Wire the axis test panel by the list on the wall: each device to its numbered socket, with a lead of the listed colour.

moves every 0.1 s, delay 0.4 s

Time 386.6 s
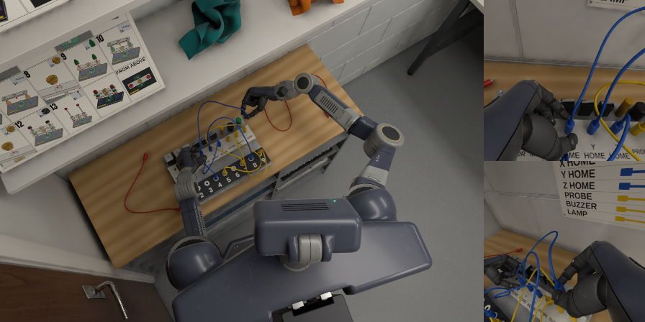C571 R503811401451569447426499567002t516534624i516558626m506545563r489543556l478542551e604773357 L461846376548575546572495431012t515472624i515434625m507457574r490459565l478461559e473816257

Re483520491
Re482518491
Re481518491
Rt501516494e481516492
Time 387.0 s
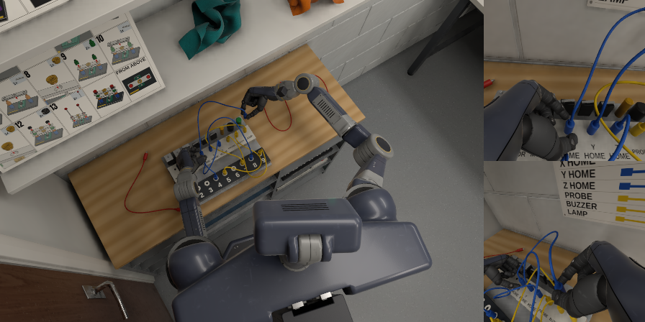C571 R503811401451569447426499567002t516534624i516558626m506545563r489543556l478542551e600783353 L460846376548575546572495431012t515472624i515434625m507457574r490460566l478461559e473816257

Re480514493
Re479512493
Re479511493
Re479510494
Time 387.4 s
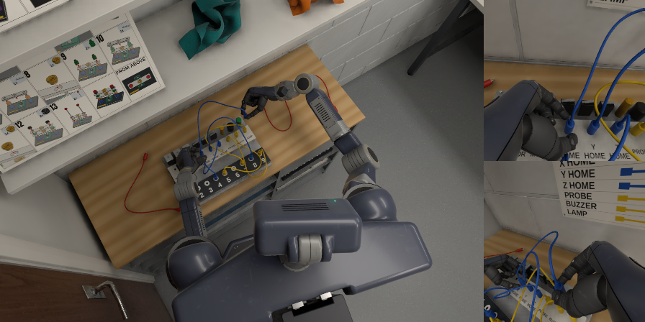C571 R503811401451569447426499567002t516534624i516558626m506545563r489543556l478542551e592792349 L461846376548575546572495431012t515472624i515434625m507457574r490460566l478461559e473816257

Re479508494
R500492499500501500500e482505496 L499497498
R500475498500503500500 L496493495
R497468493500507500500 L493488492
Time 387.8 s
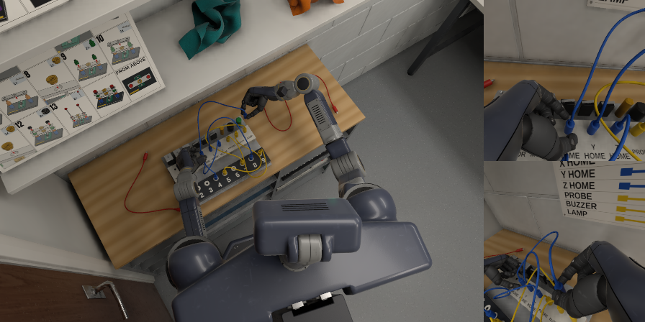C571 R503811401451569447426499567002t516534624i516558626m506545563r489543556l478542551e584798345 L460846376548575546572495431012t515472624i515434625m507457574r490460566l478461559e473816257

R487478479500511500500 L491483490500502500500
R477495466499514500500 L489480488501504500500
R472507460499516500500 L485476485501506500500
R472514459500517500500 L483474484501508499500
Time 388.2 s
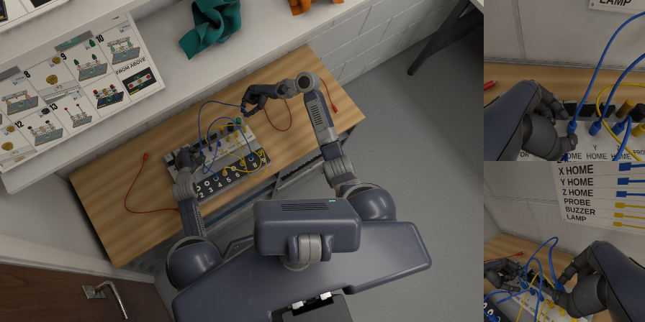C571 R503805400449569449429499570002t516534624i516558626m506545563r489543556l478542551e577800343 L459844374548575546573495431012t515472624i515434625m507457574r490460566l478461559e473816257

R473516460500518501500 L483472484502510499500
R474516462500518501500 L483472484502510500500
R475517463500518500500 L483472484502510500500
R476517463499518500500 L483472484502511499500
